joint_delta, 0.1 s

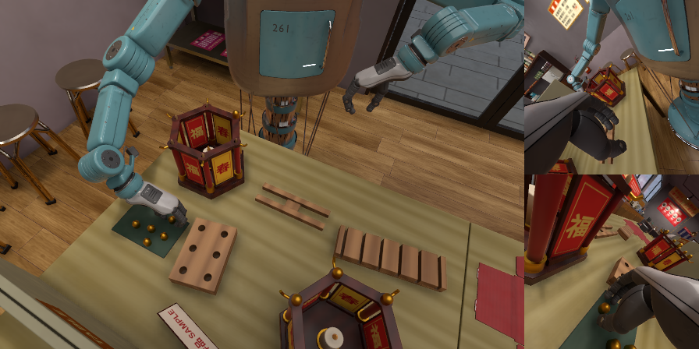R joints 50 42 -44 53 94 -68 -78, 533 -352 826, 0 0 -100, 38 92 0, 28, tips 15 25 125, 24 69 125, 6 69 125. L joints 81 59 -75 125 102 -63 -30, 360 141 1033, 0 0 -100, 2 100 0, 30, tips 15 -25 125, 24 -69 125, 7 -69 125. Torso joints 342. Base. Camera 907 -156 1500, -60 6 -80, 7 100 3

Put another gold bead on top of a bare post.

R500500500500500500500490t500506500i500496500m500495500 L500500500500500500500501t500500500i500499500m500499500
